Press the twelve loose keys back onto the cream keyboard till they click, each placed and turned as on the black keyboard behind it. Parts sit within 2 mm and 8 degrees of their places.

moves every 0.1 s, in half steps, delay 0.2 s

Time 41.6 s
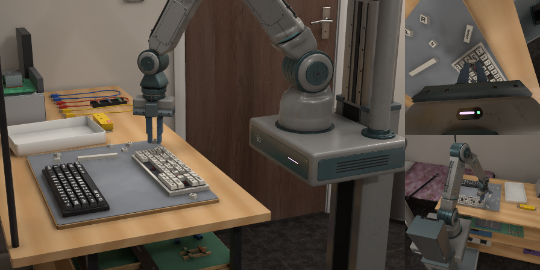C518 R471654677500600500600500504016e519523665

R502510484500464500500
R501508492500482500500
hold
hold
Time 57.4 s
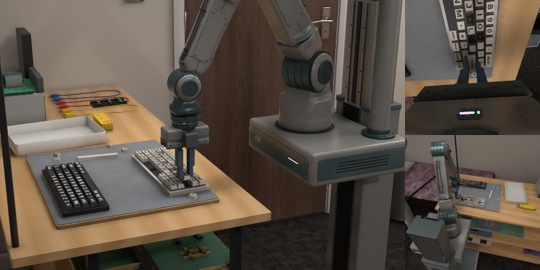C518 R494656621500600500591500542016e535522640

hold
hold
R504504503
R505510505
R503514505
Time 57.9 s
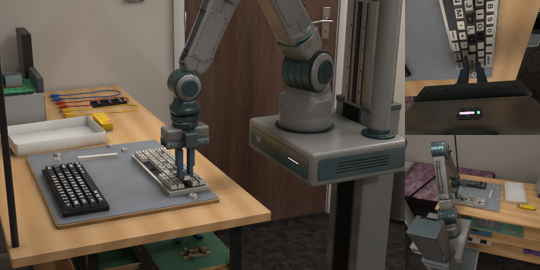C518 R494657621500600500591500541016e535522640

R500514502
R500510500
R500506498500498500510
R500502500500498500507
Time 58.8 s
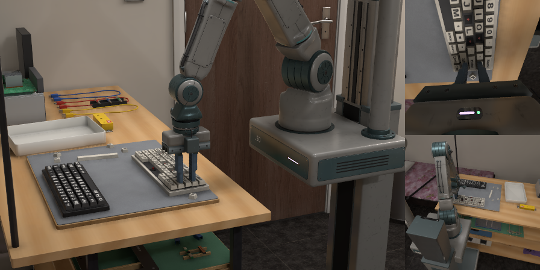C518 R495660622500600500591500542023e533524639

R497490506
R500496502
hold
hold
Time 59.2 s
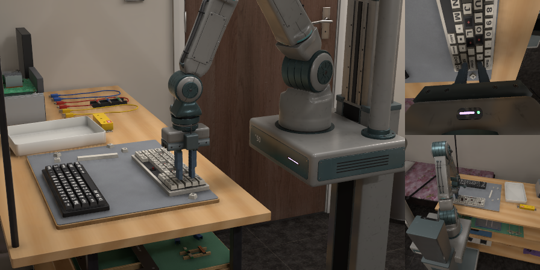C518 R494658623500600500591500542023e534522641

R500500500500500500477
hold
hold
hold
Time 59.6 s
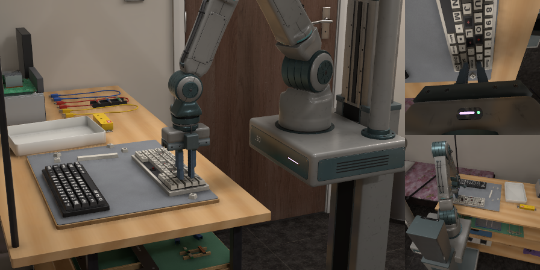C518 R494658623500600500591500542000e534522641

R500502500
R500510500
R498520500
R498526500
R500530500
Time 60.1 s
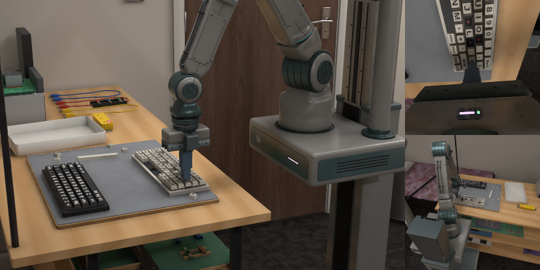C518 R494660623501600500591500542000e532524640

R500530500
hold
R500530500
hold
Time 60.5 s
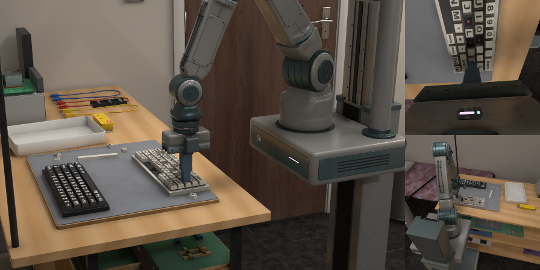C518 R494660623500600500591500542000e532524640

R500526500
R500502500
R496478501500502500527
R482468512500514500500
R466470526500528500500
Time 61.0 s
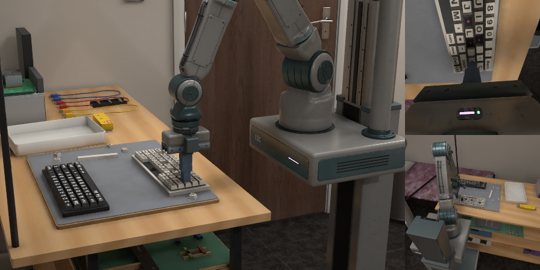C518 R494659623500600500591500542000e533523641

R440482542500546500500
R420486556500562500500e475512503
R406486568500574500500
R397488571500578500500
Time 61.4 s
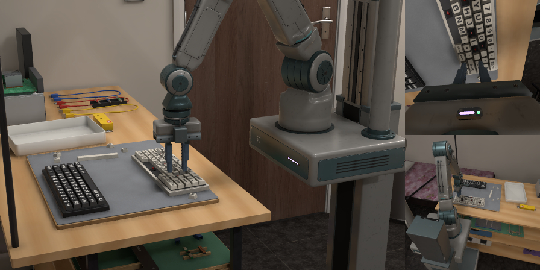C518 R484654629500600500599500517027e531523643

R395492572500580500500
R397494573500582502500
R397496573500580502500
R397498573500580500500e438556496
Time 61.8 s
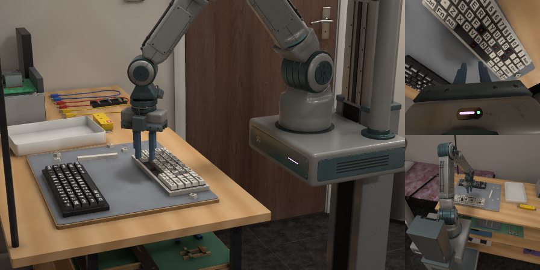C518 R459651646500600500587500451027e520530643

R395502572500580500500
R395506571500580502500
R397508573500580502500
R397510573500582502500
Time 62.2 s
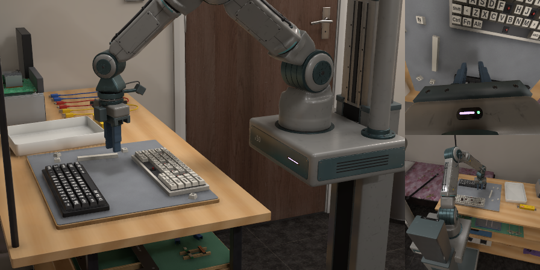C518 R436652661501600500543500410027e506543644

R397514571500582502500
R398516569500580502500
R404516566500574502500
R415518557500564502500
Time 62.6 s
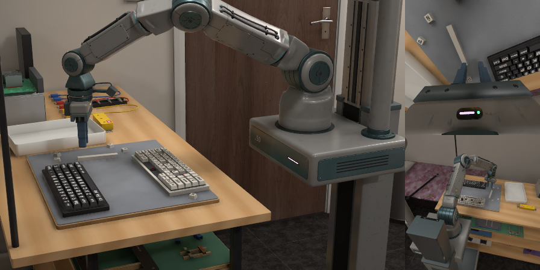C518 R413654676500600500483500401027e491563652

R438518542500548502500
R460518527500532502500
R480510513500516502500
hold
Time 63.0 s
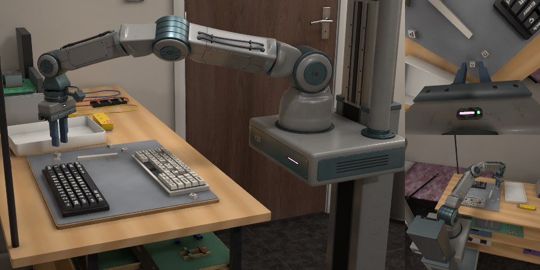C518 R399658685501600500450500413027e482581666

hold
hold
hold
R498516500
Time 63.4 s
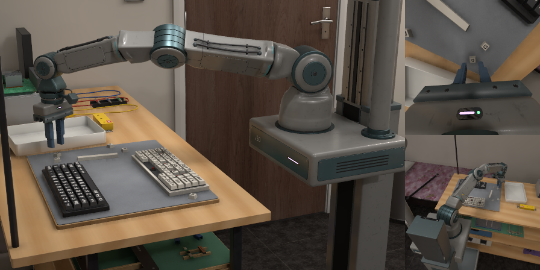C518 R398659686500600500446500416027e482582667

R498530500
R500532500
R500524500500502500500
R500514500
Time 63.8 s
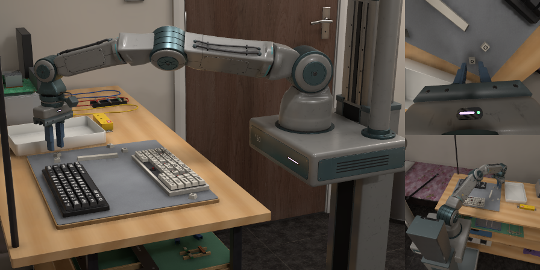C518 R397663686500600500446500416027e481585667

R500506500500500500473
hold
R500500500
hold
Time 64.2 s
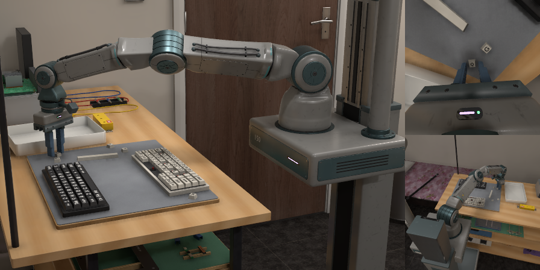C518 R397665686500600500446500416015e481586667

R500498500
R500484500
R504468499500498500500
R521448497500492500500e515448468
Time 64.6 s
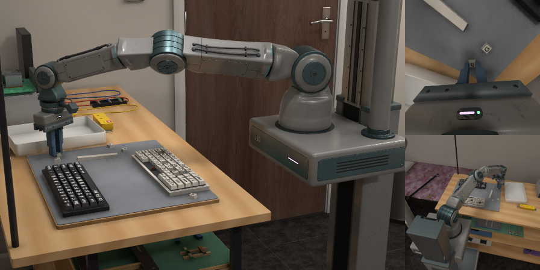C518 R397664686500600500446500416015e481586667

R543438494500484500500
R574450488502472500500
R601470486500462498500
R620484482500456498500
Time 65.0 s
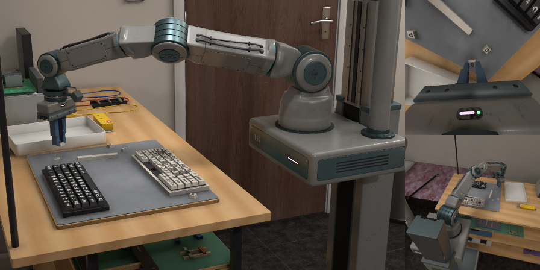C518 R404654685499600500454500411015e487569658

R630490479500452498500
R634494480502450498500
R632498480502450498500e571414481
R630504479500450498500e570424491
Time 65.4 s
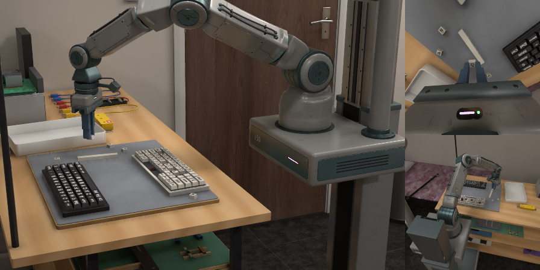C518 R434650681499600500490500400015e502545649

R628510479500452498500
R620514482500454498500
R607518484500460498500
R578522488500470498500
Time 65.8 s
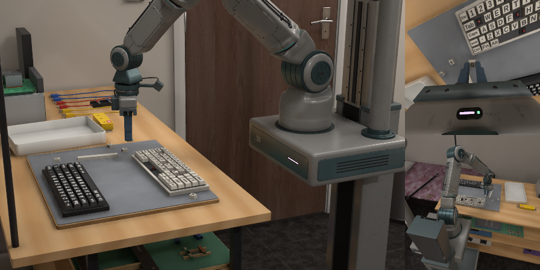C518 R459652677499600500522500402015e516530650

R549522493500480498500
R523514497
R508504499500498500500
hold
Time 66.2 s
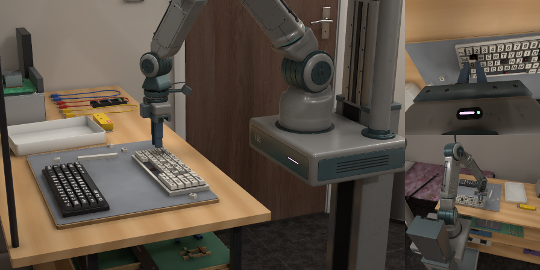C518 R474656676500600500542500409015e520526653

hold
hold
hold
R496506499
R494512499
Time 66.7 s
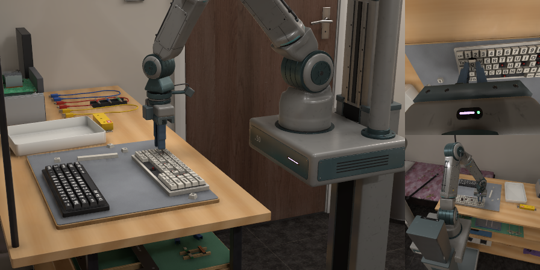C518 R474656675500600500542500409015e520526653

R496514499
R500514500
R500512500
R500508500500500500510
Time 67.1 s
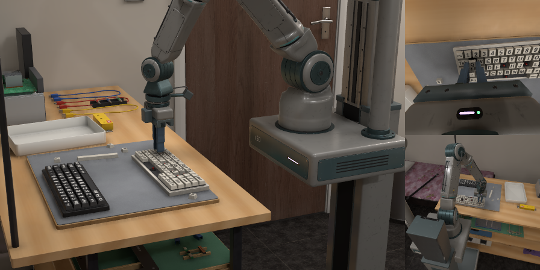C518 R474659675500600500542500409015e518527653

R500502500500500500507
hold
R504494501
R506488503
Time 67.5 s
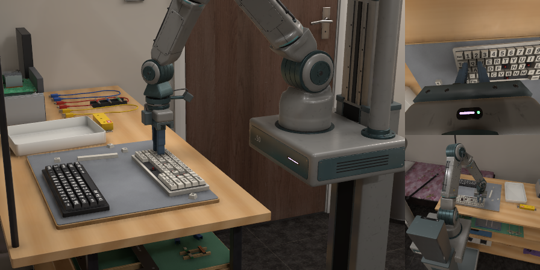C518 R473660675500600500542500409022e517528653

R506488503
R502496500
hold
hold
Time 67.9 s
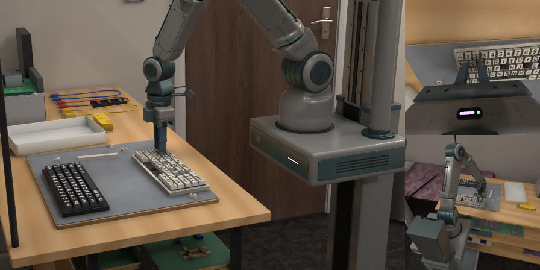C518 R474658676500600500542500409022e519527654

R500500500500500500478
hold
hold
hold
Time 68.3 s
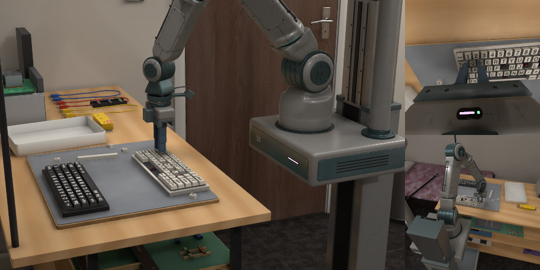C518 R474658676500600500542500409000e519527654

hold
R500510500
R500520500
R500526500
R500528500
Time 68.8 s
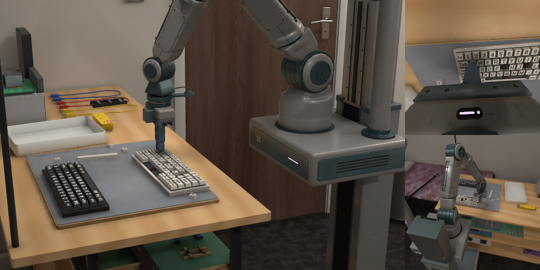C518 R474660676500600500542500409000e517528654

R500530500
hold
hold
R500502500e503502490
R496478499500500498527
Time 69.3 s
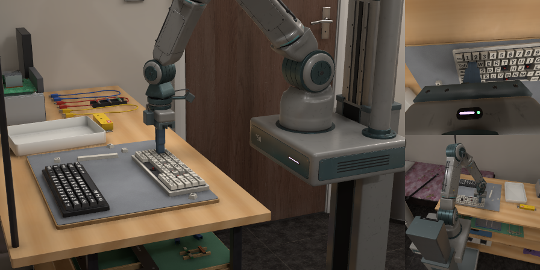C518 R474660675500600500542500409000e517528654

R479464503500502500500
R459466506500504502500
R428480508500506500500
R402488511500508500500
